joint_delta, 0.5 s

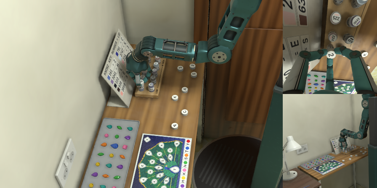R joints -21 10 88 -17 -61 -153, 483 127 72, 0 0 -100, -100 4 0, 20, tips 0 -16 150, 19 11 152, -15 8 150. Torso joints 778. Base. Camera -205 1066 1258, 40 -55 -74, -86 -51 -9

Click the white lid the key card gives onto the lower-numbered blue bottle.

R501501500501499498498t500527483i464479473m533482474 B500500500
